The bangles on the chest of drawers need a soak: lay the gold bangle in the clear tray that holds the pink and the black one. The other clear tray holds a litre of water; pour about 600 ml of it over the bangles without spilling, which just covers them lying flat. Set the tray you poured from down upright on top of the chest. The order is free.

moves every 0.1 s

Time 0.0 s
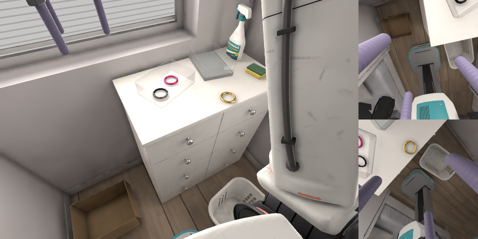C549 R568544393500600500587500548116e527497304 L442550352500600500588500548116e437498253

R499499498 L500499498
R499502498500499500500
R499507499
R498515500500497500500 L499500498
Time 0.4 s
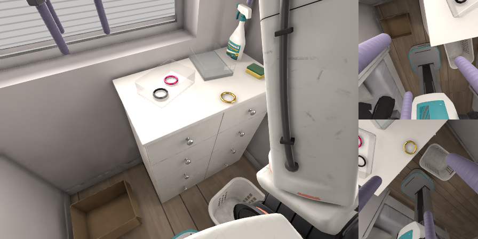C549 R567546393500600500587500549116e527498304 L442550352500600500588500548116e437498254

R496525501500494500496
R494535502500492500500e486509507
R493542503501491500494e483512509
R493546504501491500500e484512510
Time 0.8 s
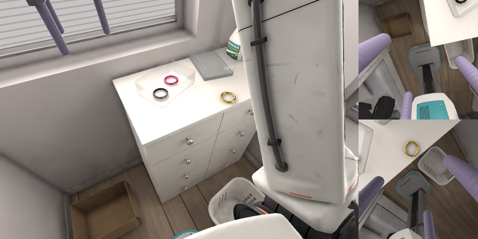C549 R565561395500600500581500559109e521501306 L442550352500600500588500548116e437498254

R493547504500490500500e486512512
R493547503500490499500e487513513
R493548503501490499496e489514513
R493547503501490500500e491515514
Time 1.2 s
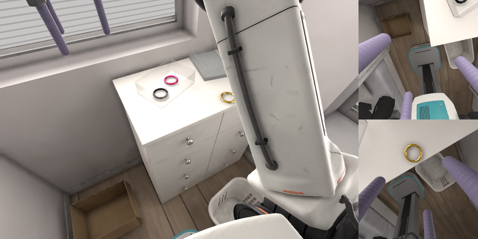C549 R562583397500600500571500570105e516506311 L442551352500600500588500548116e437498253

R493547503500490500497e492516516
R493547504500490500500e493516517
R493547504501490500500e494517517
R494543503501492500500e495516515
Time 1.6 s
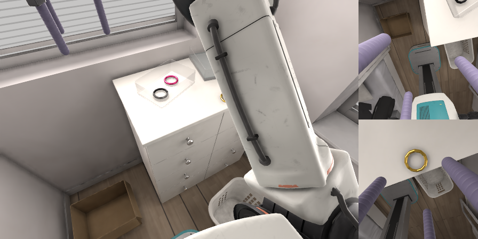C549 R559607399500600500558501581102e513512317 L442550352500600500588500548116e437498253

R494536502501493500500e496515514
R496526502501494500500
R497516500501496500497
R499507499501498500497
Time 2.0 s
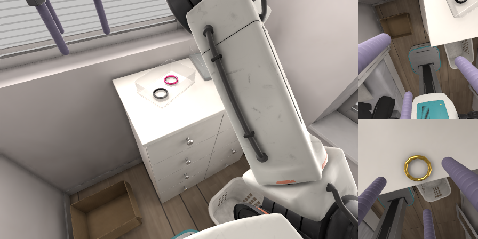C549 R558617400500600500552500585102e512517321 L442550352500600500588500548116e437498253

R499502498500499500497
hold
hold
hold
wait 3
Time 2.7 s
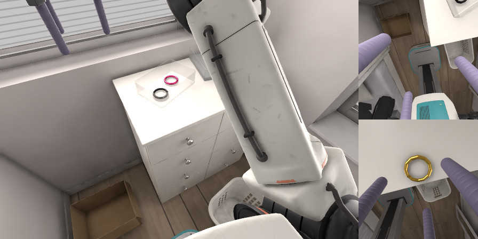C549 R558618400500600500551500586099e512517321 L442550352500600500588500548116e437498253

R499497498
R499497497
hold
hold
hold
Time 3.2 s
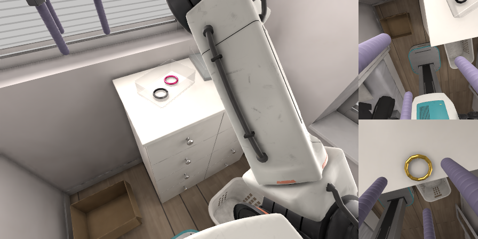C549 R558618400500600500551500586099e512517321 L442550352500600500588500548116e437498253

R500505499500501500500
R500514499501502500495
R500526498501502500500e495514511
R500534498500502499500
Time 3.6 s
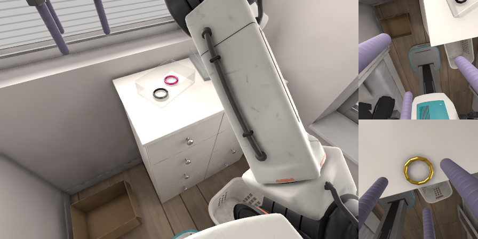C549 R558625400500600500553500585094e511519323 L442550352500600500588500548116e437498253

R499535499500502499500
R500532498
R500523498
R500513498e499510507
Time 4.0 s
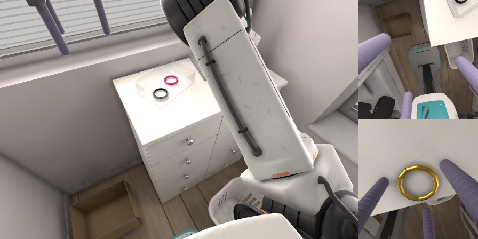C549 R558639400500600500555500584094e511525328 L442551352500600500588500548116e437498253

R499506498e498508505
R499503498e499505503
R499501499e500504503
hold
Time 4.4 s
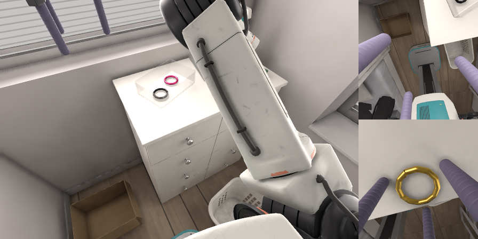C549 R558640400500600500555500584093e510526329 L442550352500600500588500548116e437498253

hold
R499501499501500500490
R499501499501500500490
R499501499500501500475
hold
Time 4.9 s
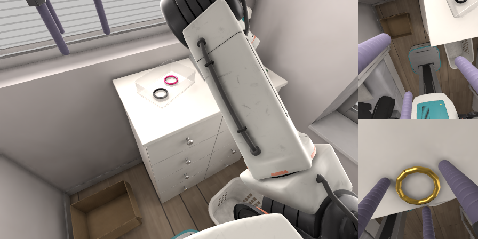C549 R558640400500600500555500584084e511526330 L442551352500600500587500548116e437498254

hold
hold
hold
hold
R499497498
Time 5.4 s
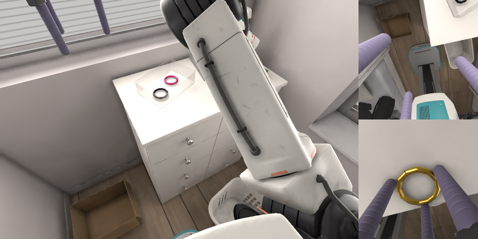C549 R558640400500600500555500583071e510526329 L442551352500600500588500548116e437498253

R498492498
R494483500501498500500
R488475501501497500500
R479468503500496500500e490493488
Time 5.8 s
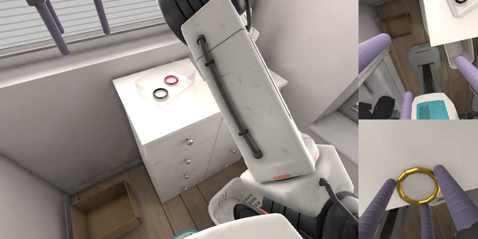C549 R555634400500600501553499585071e509523326 L442551352500600500588500548116e437498253

R472465505500494500500e488494486
R465467507500492500500
R459473508500491500500
R455481510500491500500e497495492
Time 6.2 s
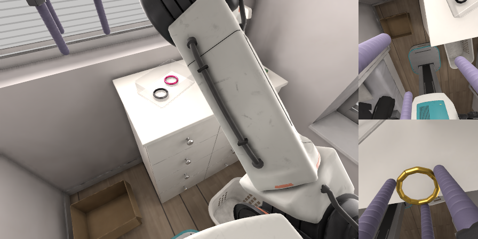C549 R538620404500600501542499591071e505520319 L442550352500600500588500548116e437498253

R452488510500490500500e504493496
R450492511500490500500e504497500
R449494511500489500500e498504503
R448495511500489500500e500505506 L499499498
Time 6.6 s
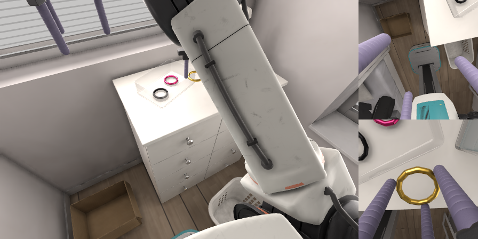C549 R516617410501600500526499596071e505518317 L442550352500600500588500548116e437498253

R448496510500489501500
R455496509500490501500
R463497507500492500500
R473497504500495500500
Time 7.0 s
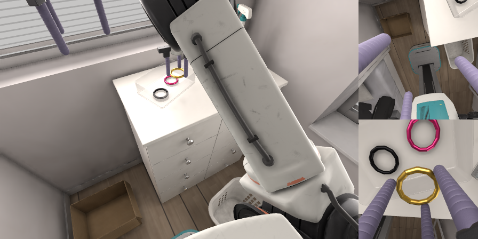C549 R497616414501600500513500599071e504521319 L442551352500600500588500548116e438498253

R483497502501496501500
R492498500
R498499499
hold
hold
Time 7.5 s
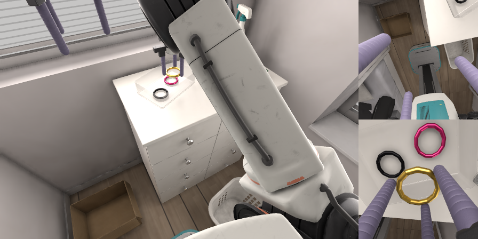C549 R494616414500600501511499599071e503522320 L442550352500600500588500548116e438498253

hold
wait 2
R501499499
hold
hold
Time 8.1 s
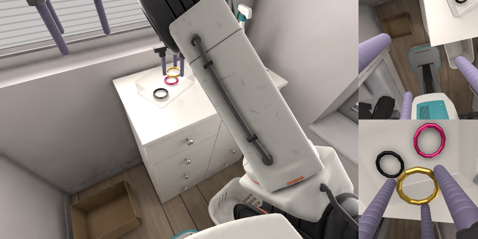C549 R494616415500600501511499599071e503522320 L442550352500600500588500548116e438498253

hold
R500503498
R500509498500499500500
R500518497500498500500
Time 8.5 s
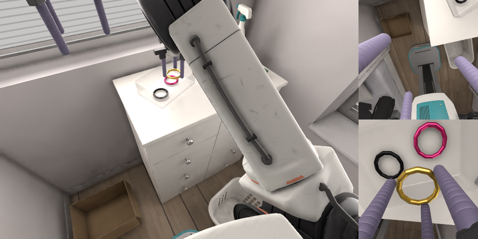C549 R494619414500600500510500600071e503523320 L442550352500600500588500548116e438498253

R500525497500498500500e495514508
R501530496500498500500e494516509
R502530496e494516510
R502525497
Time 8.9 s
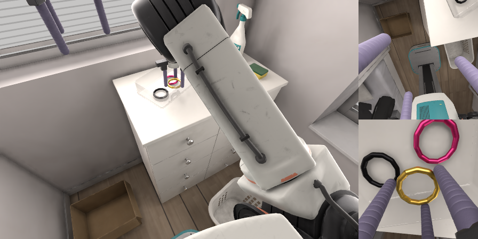C549 R495633413500600500507500600071e501528322 L442550352500600500588500548116e438498253

R502520497
R501514498
R500509498
R499505499
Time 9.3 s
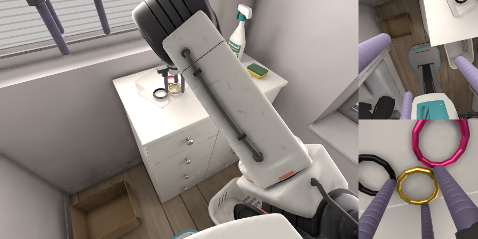C549 R495639413500600500508500600071e500530324 L442550352500600500588500548116e438498253

R499502499500500500506
R500500498
R500499498
hold
hold
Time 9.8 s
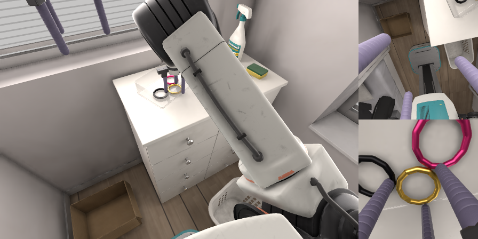C549 R495639413500600500508500600077e500531324 L442550352500600500588500548116e438498253

hold
R500493499
R500485499
R501474499
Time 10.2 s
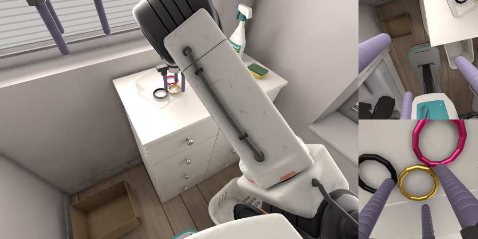C549 R495635413500600500508500600077e500530324 L442550352500600500588500548116e438498253

R502465501e504491496
R506462508501501501500e507493500
R510466517503502501497
R517476529504502502500
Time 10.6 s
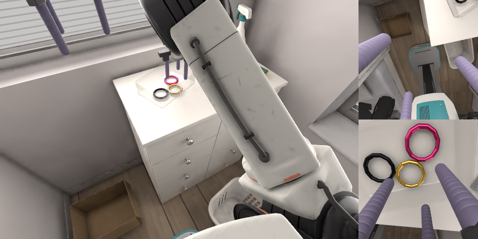C549 R498621419499600503509497600077e504525323 L442550352500600500588500548116e438498253

R523485538506503502488
R528491544507504502500
R528493546508505503492
R528493546508505503500e524523528
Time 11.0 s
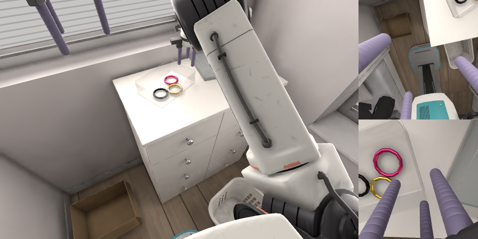C549 R509617436496599512515489598057e514529333 L442551352500600500588500548116e437498253

R527493545508504503491e524526528
R524494541508504503500e524526525
R521495535507504502500
R514496524505502501500
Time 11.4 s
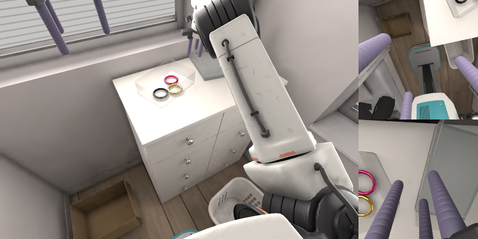C549 R520615456493597522522480596048e524538343 L442550351500600500588500548116e437498253

R508496514504501501500
R503497505
R500498500
hold
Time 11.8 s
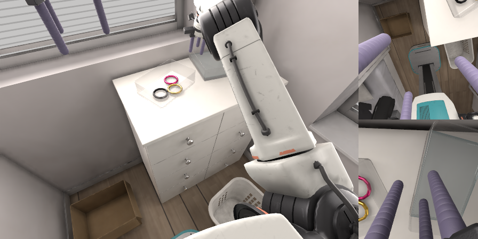C549 R522614459492597524522478595048e527541345 L442550351500600500588500548116e437498253

hold
hold
hold
hold
R499498497
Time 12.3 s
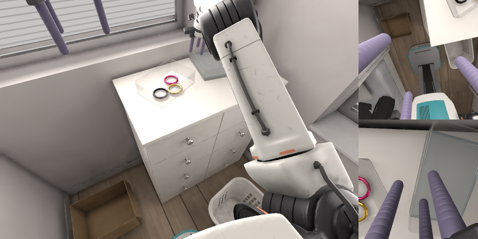C549 R522615459492597524522478595048e527541345 L442550351500600500588500548116e437498253

hold
hold
hold
R500504498
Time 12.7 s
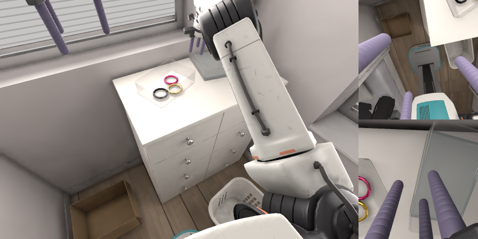C549 R522614459492597525522478595048e527541345 L442550351500600500588500548116e437498253

R500510498
R500519499
R500526500
R500531499
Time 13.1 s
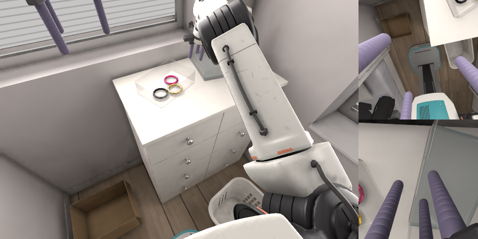C549 R522625460492597524522478595048e527544346 L442550351500600500588500548116e437498253

R500530498501500501484
R500525498
R500519498501501500482
R499511498
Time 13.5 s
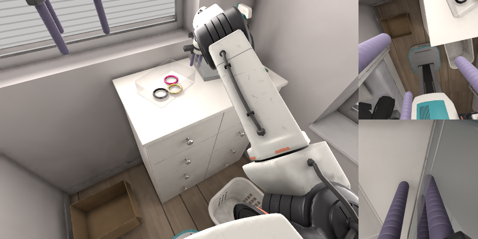C549 R522636460492597525523477595030e526548348 L442550351500600500588500548116e437498253

R499504498500500500500
hold
R500499498
R500499498500500500485
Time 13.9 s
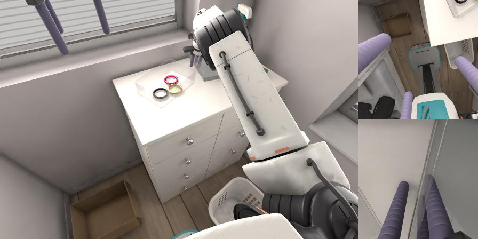C549 R522636460492597525523478595024e526549348 L442550351500600500588500548116e437498253

hold
hold
hold
R499498497500500500485
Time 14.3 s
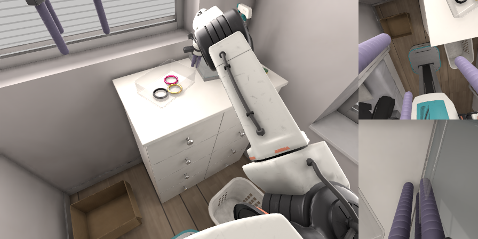C549 R522637460492597525523478595010e526550348 L442550351500600500588500548116e437498253

hold
hold
hold
hold
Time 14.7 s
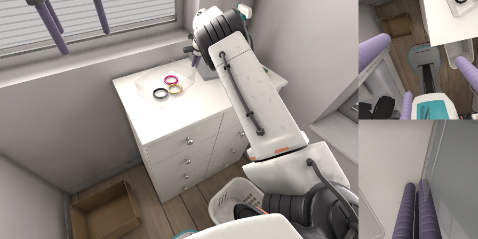C549 R522637460492597525523478595009e526549348 L442550351500600500588500548116e437498253

hold
R499497498
R499495497
R499490495500499500500e497501499
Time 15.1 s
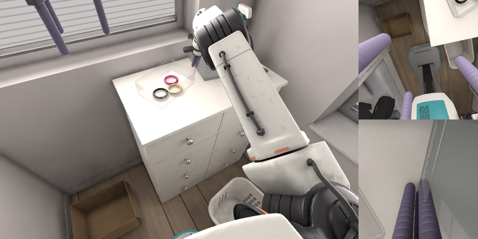C549 R522636460492597525523478595009e526549348 L442550351500600500588500548116e437498252

R499484493
R500477489501498498500
R500471486
R498463481501497496500
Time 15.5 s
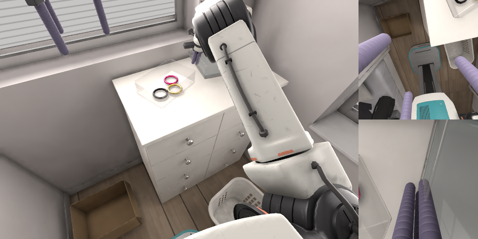C549 R521628455490597524521479595009e524542344 L442550351500600499588500548116e437498252

R498461477501495496500
R497463474501494495500
R497467470500494494500
R497471467500493494500e482477477
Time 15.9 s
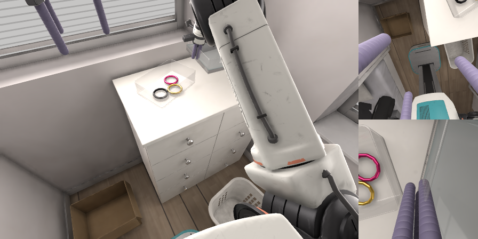C549 R520615444491597523511478597009e521527335 L442550351500600500588500548116e437498252

R497476465500491494500
R496483463500491493500
R496488462500491492500
R496493460500490491500
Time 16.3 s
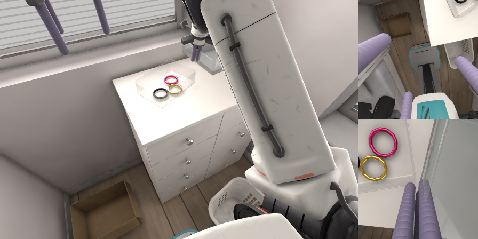C549 R518610428495598521496479598009e514517322 L442550351500600499588500548116e437498252

R496497460500489491500e477491474
R496499461500489491500e480492475
R497499462500490492500e491488476
R497499466500491493500e498486479
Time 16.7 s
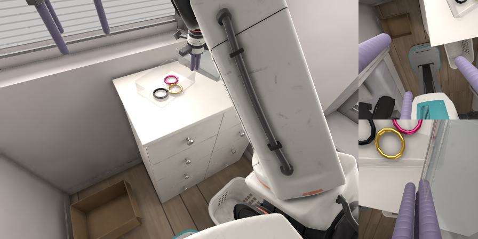C549 R517611414501598519480482596009e509510310 L442550351500600499588500548116e438498253

R497499471500492493500e500488483
R497498477501494495500e502490487
R497497481502495496500e503492489
R498497487502496497500e501496492
